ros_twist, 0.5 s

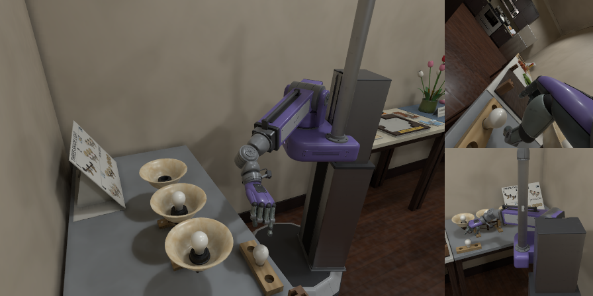R 306 549 146, 9 40 -91, -40 85 34, 40, tips 15 7 122, 15 88 122, 6 36 87, -8 32 78, -18 32 71. Base. Camera 447 1177 726, -2 -90 -44, -100 2 1

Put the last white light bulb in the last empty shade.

twist: {linear: {x: -0.001, y: 0.011, z: -0.032}, angular: {x: 0.02, y: 0.01, z: 0.03}}
gripper: {position: 0.040}
thumb: {thumb_x: 0.000, thumb_y: 0.000, thumb_z: 0.000}
index: {index_x: 0.000, index_y: 0.000, index_z: 0.000}
middle: {middle_x: 0.000, middle_y: 0.000, middle_z: 0.000}
ring: {ring_x: 0.000, ring_y: 0.000, ring_z: 0.000}
little: {little_x: 0.000, little_y: 0.000, little_z: 0.000}
cmd_vel: {linear: {x: 0.000, y: 0.000}, angular: {z: 0.000}}
